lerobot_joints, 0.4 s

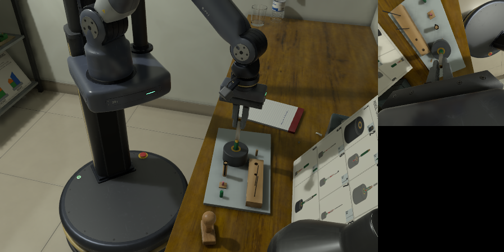R joints -28 44 85 0 51 -103, 479 222 141, 0 0 -100, -76 -65 0, 11. Torso joints 513. Base. Camera 1078 -259 716, -69 38 -61, 47 88 1
{"j1.pos": -27.8, "j2.pos": 44.0, "j3.pos": 85.2, "j4.pos": 0.0, "j5.pos": 50.7, "j6.pos": -103.0, "grip.pos": 10, "t1.pos": 513.5, "forward.pos": 0.0, "left.pos": 0.0, "turn_left.pos": 0.0}

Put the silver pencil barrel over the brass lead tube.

{"j1.pos": -27.8, "j2.pos": 44.9, "j3.pos": 85.5, "j4.pos": 0.0, "j5.pos": 49.4, "j6.pos": -103.0, "grip.pos": 0, "t1.pos": 513.4, "forward.pos": -0.1, "left.pos": 0.0, "turn_left.pos": 0.0}
